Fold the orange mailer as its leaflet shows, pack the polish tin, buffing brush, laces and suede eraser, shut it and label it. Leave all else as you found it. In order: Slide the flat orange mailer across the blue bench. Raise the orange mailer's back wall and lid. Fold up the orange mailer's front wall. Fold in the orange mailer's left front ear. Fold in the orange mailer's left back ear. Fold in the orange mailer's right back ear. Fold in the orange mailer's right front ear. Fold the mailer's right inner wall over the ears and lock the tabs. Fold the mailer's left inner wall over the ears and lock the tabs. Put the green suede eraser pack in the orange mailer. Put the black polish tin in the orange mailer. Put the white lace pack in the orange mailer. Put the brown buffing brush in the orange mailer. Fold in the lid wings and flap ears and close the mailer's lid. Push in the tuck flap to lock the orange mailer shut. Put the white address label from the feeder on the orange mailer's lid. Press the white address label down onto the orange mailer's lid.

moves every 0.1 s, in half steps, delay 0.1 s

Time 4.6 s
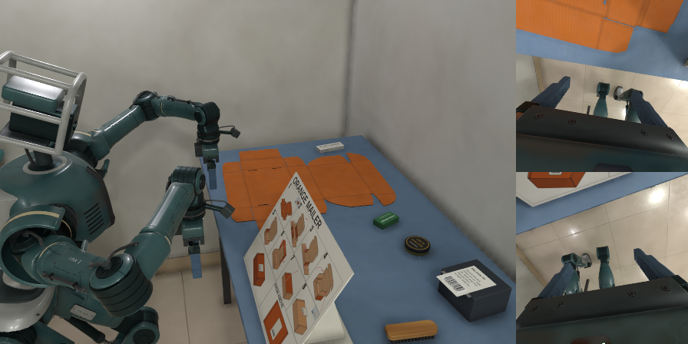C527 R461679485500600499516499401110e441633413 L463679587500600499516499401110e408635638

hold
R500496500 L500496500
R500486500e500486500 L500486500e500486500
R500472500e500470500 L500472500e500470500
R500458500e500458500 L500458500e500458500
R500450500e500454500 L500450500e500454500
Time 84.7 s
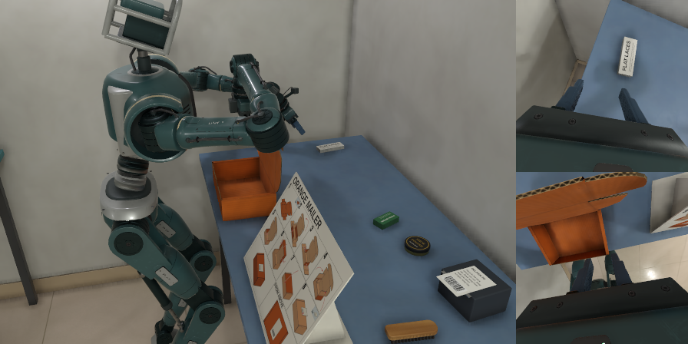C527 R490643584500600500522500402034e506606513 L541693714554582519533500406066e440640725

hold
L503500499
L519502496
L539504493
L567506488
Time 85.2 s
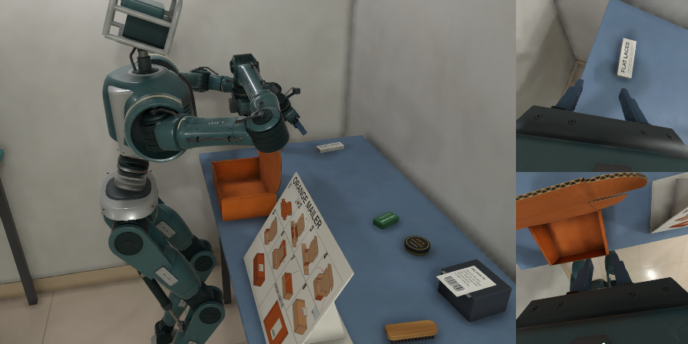C527 R490643584500600500522500402034e506606513 L545693713554582519533500406066e444641723

L586508484
L598508480
L596508481
L576506484
L551504489
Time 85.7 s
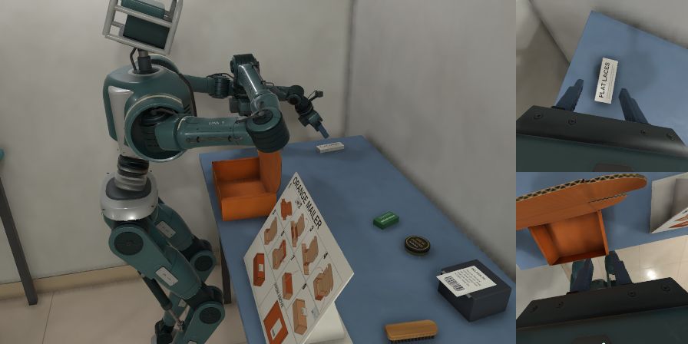C527 R491643584500600500522500402034e506606513 L567696709554582519533500406066e461643710

L525500495
L510500500
hold
hold
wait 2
L499500502
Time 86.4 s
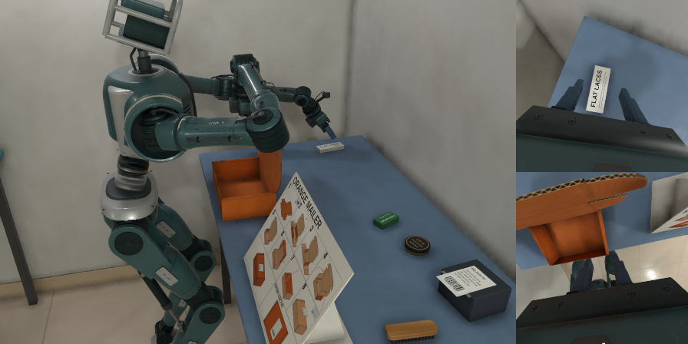C527 R490643584500600500522500402034e506606513 L572696708554582520533500406066e467643703

L498502503
hold
hold
hold
L503520502
L509544504
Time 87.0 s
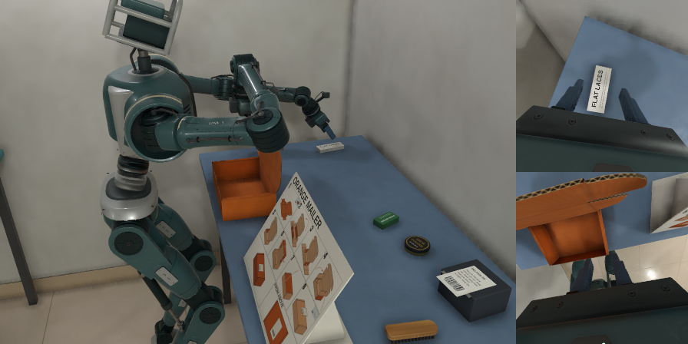C527 R490643584500600500522500402034e506606513 L571696708554582520533500406066e467643704

L512556503
L512552503
L509542504
L506532502500500500469
L504518501
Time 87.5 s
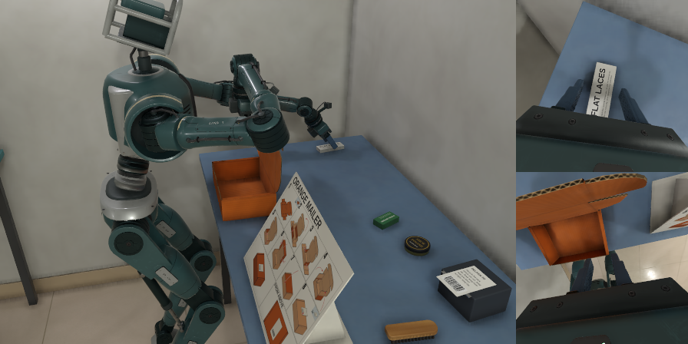C527 R490643584500600500522500402034e506606513 L574709710554582520533500406065e472647695

hold
hold
hold
hold
L500496500
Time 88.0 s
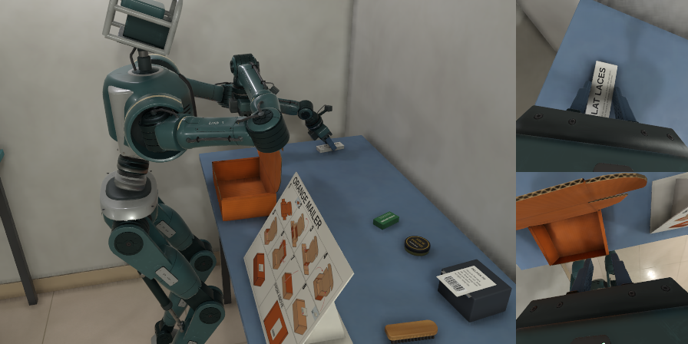C527 R490643584500600500522500402034e506606513 L574711710554582520533500406039e472648694

L498476499500500500494
L500452500e492476526
L499428502
L497420501500502500500
L490430500503506499500
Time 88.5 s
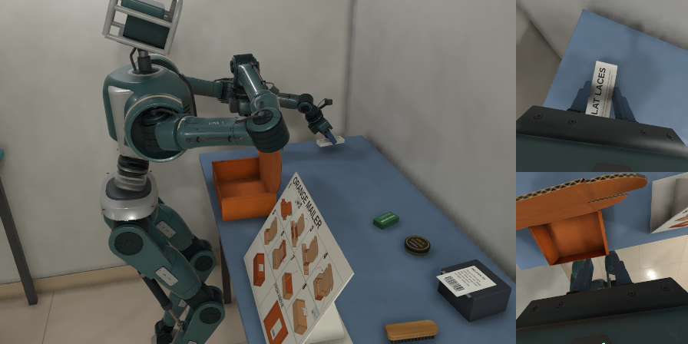C527 R490643584500600500522500402034e506606513 L574699710554582520533501406038e470642701

L479446503508512498500
L457446507517524497500
L434440508526538494500
L417436508532546493500
L412436508533548494500e398464575
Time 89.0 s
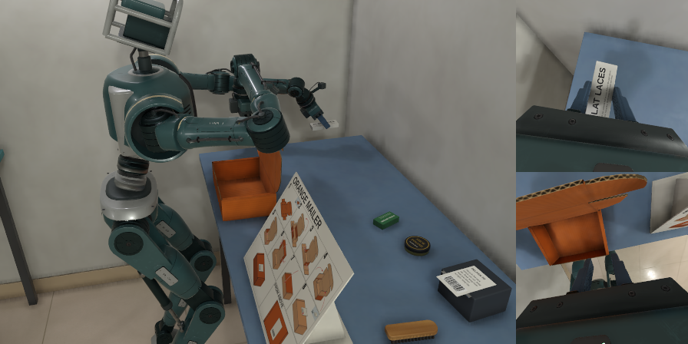C527 R491643584500600500522500402034e506606513 L563682711562576519512514402038e453638718

L429448505528540495500
L447462503519530496500
L474480499510516500500
hold
hold
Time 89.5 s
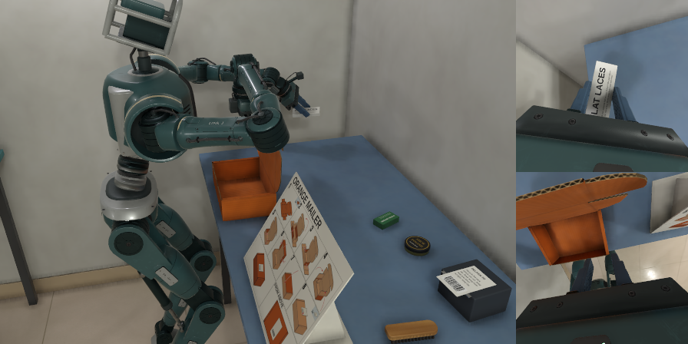C527 R490643584500600500522500402034e506606513 L549672712569571515487532406038e440632727

hold
L499500502
R500492500e500492500 L499492502e497492501
R500478500e500476500 L500478500e500478500
R500462500e500462500 L500462500e500464500
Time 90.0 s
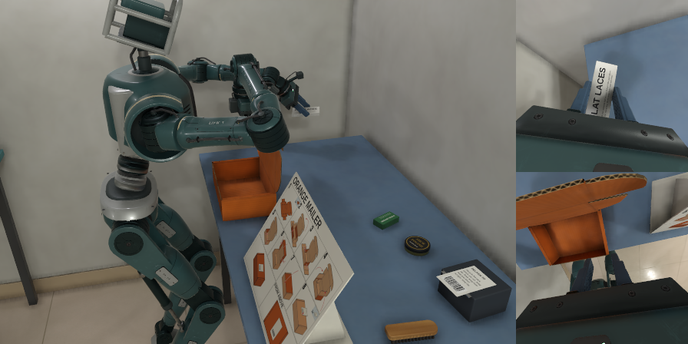C527 R491642584500600500522500402034e506604513 L549671712569571515487532406038e440630727

R500450500e500454500 L500450500e500456500
R500444500e499450502 L500446500e500452500
R500450500e500454500 L500450500e500454500
R500458500e500458500 L500458500e500458500
R500460500e500460500 L500460500e500458500
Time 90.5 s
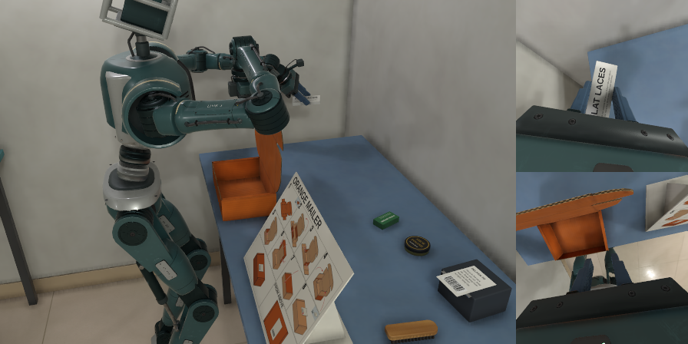C527 R490630584500600500522500402034e506593513 L549659712569571515487532406038e440620727

R500460500e500460500 L500460500e500458500
R500460500e500460500 L500460500e500458500
R500466500e500462500 L500464500e500462500
R500474500e501466498 L500472500e500466500
Le501482498
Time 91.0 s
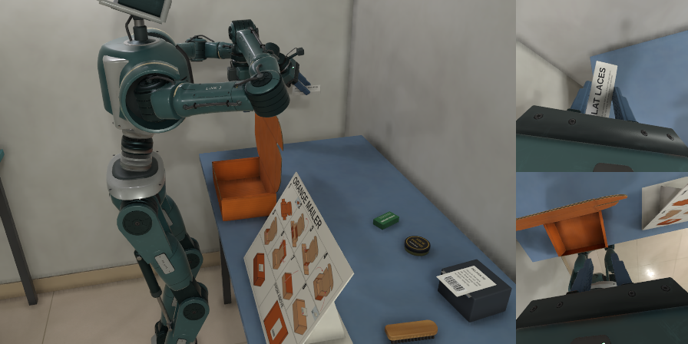C527 R491619584500600500522500402034e506581513 L549647712569571515487532406038e440608727

hold
hold
hold
L500498500
B499500500
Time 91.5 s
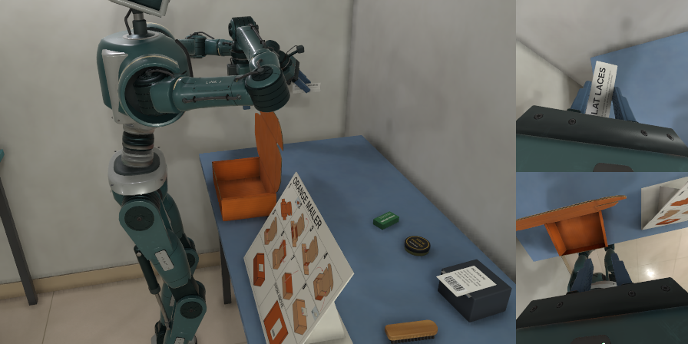C527 R490618584500600500522500402034e506581513 L549647712569571515487532406038e440607727

B498498503
B496495507
B494491512
B491487517
B489483522
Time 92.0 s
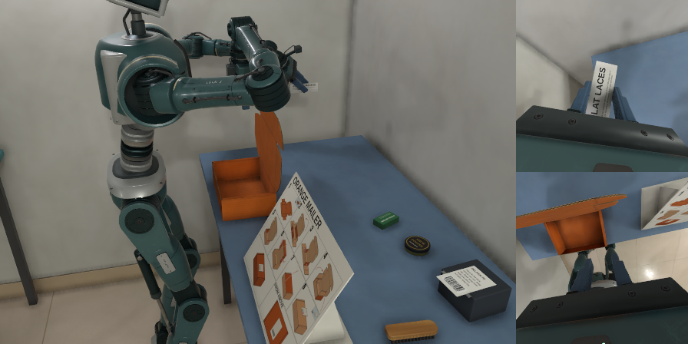C527 R489618583500600500524500403034e507581512 L545647713568571517490532406038e434607723

B487480527
B485477531
B483475535
B481471539
B479468542
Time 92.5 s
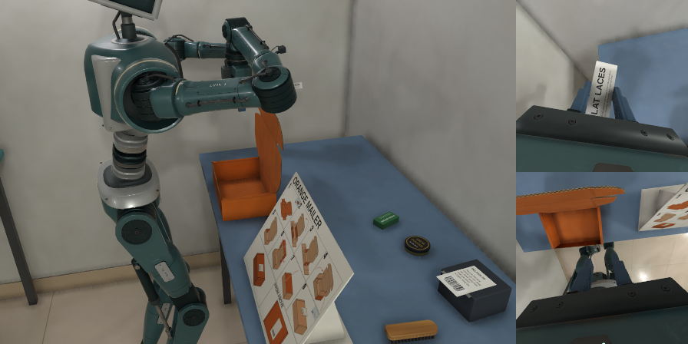C527 R486618579500600500533500406034e510581510 L529647713566571523499532405038e419607714

B478466545
B477465548
B476463551
B475462551
B474460553
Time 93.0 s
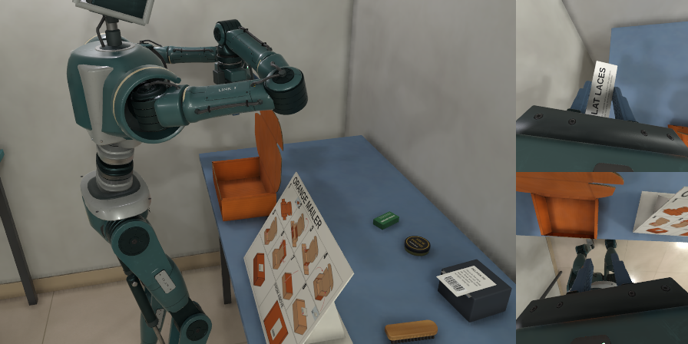C527 R481618571500600500551500414034e518581507 L497647711561571536517532407038e386607688

B474459555
B474459555
B474459554
B474459554
B474459554
